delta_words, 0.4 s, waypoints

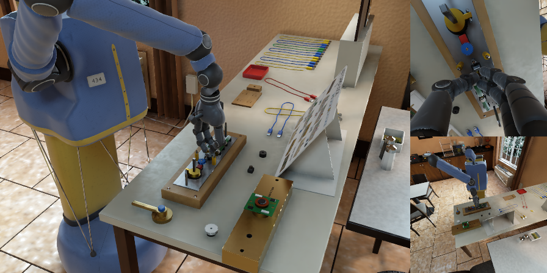R 7 737 1139, 0 100 8, -64 -6 77, 0, tips 0 -10 177, 15 11 178, -15 6 177. Base. Camera 816, -1 52 85, 100 1 0

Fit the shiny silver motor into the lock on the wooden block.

R right 1 down 1 near 3 tipaway 6 tipleft 1t500503499i500494497m500500500 B500500500
